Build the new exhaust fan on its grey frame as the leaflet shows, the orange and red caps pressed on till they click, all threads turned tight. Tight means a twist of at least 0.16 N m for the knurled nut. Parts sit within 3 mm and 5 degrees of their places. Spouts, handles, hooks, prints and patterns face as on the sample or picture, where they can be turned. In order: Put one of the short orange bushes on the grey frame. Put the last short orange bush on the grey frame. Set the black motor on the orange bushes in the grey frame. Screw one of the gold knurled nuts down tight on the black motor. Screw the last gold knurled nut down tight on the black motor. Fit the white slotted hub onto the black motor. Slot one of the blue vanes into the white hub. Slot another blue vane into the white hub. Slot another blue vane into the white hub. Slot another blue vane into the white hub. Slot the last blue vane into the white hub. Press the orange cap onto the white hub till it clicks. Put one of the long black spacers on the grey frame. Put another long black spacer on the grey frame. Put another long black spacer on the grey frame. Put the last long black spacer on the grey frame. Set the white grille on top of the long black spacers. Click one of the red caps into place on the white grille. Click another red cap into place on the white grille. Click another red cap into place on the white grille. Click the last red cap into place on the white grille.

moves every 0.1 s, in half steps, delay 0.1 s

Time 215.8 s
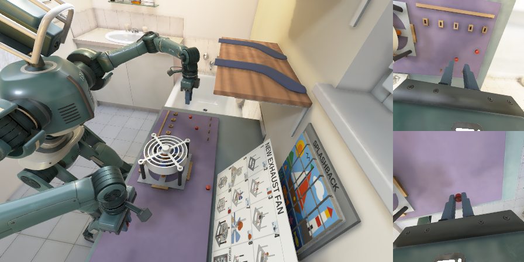C543 R462652306501600499485499401015e396592268 L501630440500600500523500597024e451583494

R501464596
R501466596e552468531
R502466594e551460536
R501466596
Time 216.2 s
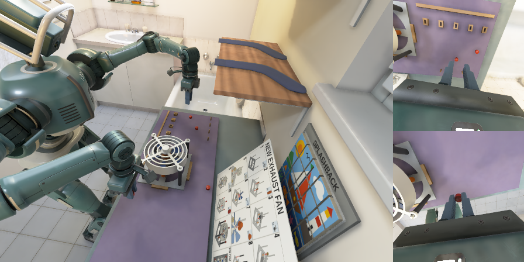C543 R462643329501600499485499401015e409583276 L501630440500600500523500597024e451583494

R501468596
R501468593
R502472584
R501490560
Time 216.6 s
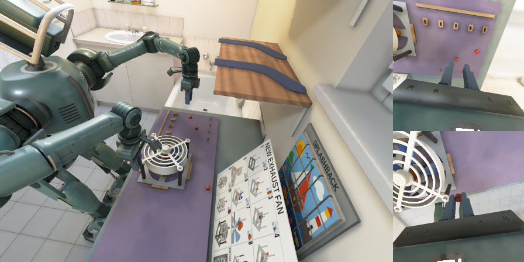C543 R462637348501600499485499401015e419578284 L501630440500600500523500597024e451583494

R501508534
R500510513
hold
R500500500
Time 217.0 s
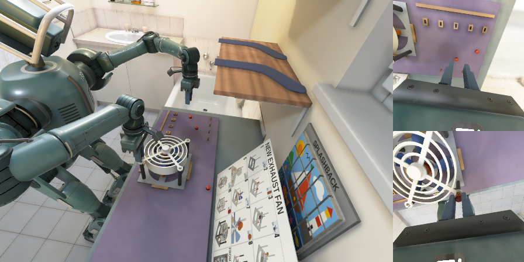C543 R462637354501600500485500401015e424576290 L501630440500600500523500597024e451583494

hold
hold
R500504500
R500508500502502499500
R500512500
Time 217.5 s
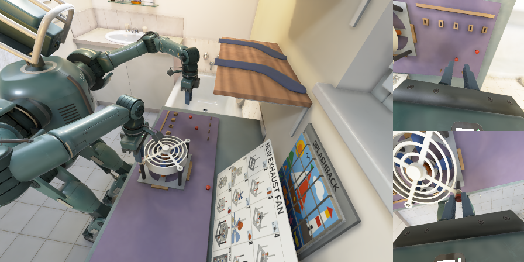C543 R462638355501600500485500401015e424577290 L501630440500600500523500597024e451583494

R500512500
R500512500
R500514500
R500516500
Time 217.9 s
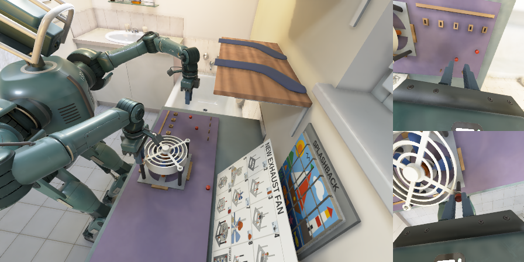C543 R462640354501600500484501401015e424578289 L501630440500600500523500597024e451583494

R500522500
R500530500
R500536500e506506505
R500538500e505506504
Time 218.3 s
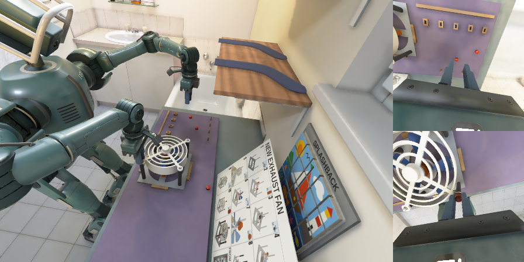C543 R462641355502600500484501401015e425578289 L501630440501600500523500597024e451583494

R497536500500498503500e506512501
hold
hold
R498522501
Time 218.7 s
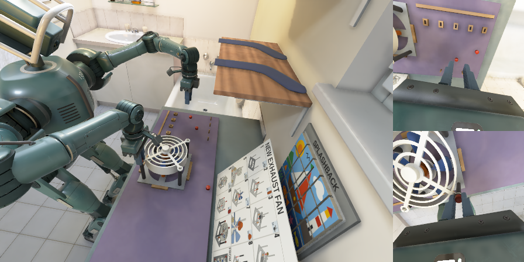C543 R462641355503600500484500401015e424577289 L501630440501600500523500597024e451583494

R498514501
R498506501
R498498501
hold
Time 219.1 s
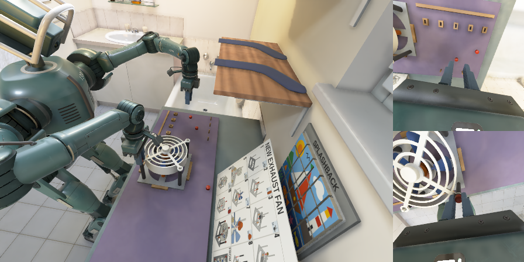C543 R462641355501600500484500401015e425578290 L501630440500600500523500597024e451583494

hold
R500498500500500500510
hold
hold
hold
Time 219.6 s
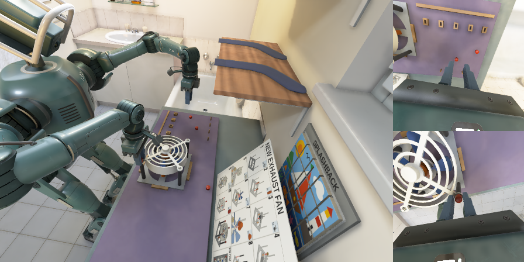C543 R462641355502600500484500401025e424577290 L501630440500600500523500597024e451583494

R500496500 L500504500500500500509
R500480497 L504516499
R503464490 L512530499
R515464461 L518544496
